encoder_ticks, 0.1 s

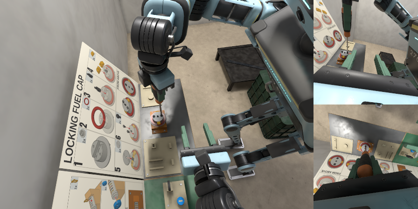R joints 142 7 -83 69 -76 104 -140, 551 -4 203, 0 0 -100, -42 91 0, 29. L joints 82 54 -36 117 -54 57 -45, 459 117 171, -1 -97 -25, -100 1 1, 54. Torso joints 290. Base. Camera 558 311 649, 0 -53 -85, -99 11 -7
3666,2125,1099,2835,1182,3230,460,29,2981,2663,1636,3385,1430,2695,1531,54,290,0,0,2048

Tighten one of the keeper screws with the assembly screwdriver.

3663,2124,1098,2834,1182,3230,463,0,2981,2663,1636,3383,1431,2696,1531,54,290,0,0,2048
